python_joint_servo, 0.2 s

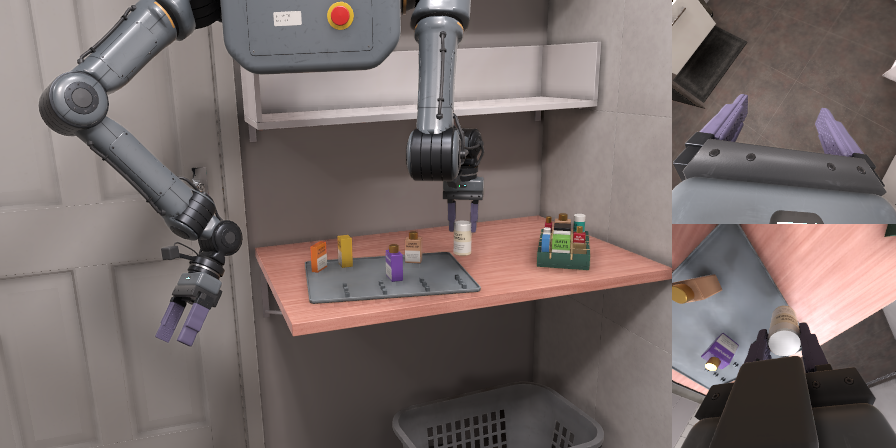R joints -27 -5 10 118 23 -91 -23, 258 -320 127, 0 1 -100, -21 -98 -1, 42. L joints -55 32 -37 102 4 -83 -4, -205 271 53, -59 33 -74, 70 67 -26, 94. Torso joints 734. Base. Camera -1241 -125 536, 96 8 -25, 7 -100 -4
right.servo_j([-0.466, -0.091, 0.178, 2.062, 0.404, -1.585, -0.394])
right.gripper.move(0.042)
left.servo_j([-0.958, 0.551, -0.648, 1.787, 0.063, -1.454, -0.075])
left.gripper.move(0.094)
torso.move(0.734)
base.move(0.000, 0.000, 0.000)

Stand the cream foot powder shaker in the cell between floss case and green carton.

right.servo_j([-0.370, -0.077, 0.298, 2.031, 0.402, -1.666, -0.481])
right.gripper.move(0.040)
left.servo_j([-0.959, 0.552, -0.648, 1.789, 0.064, -1.455, -0.075])
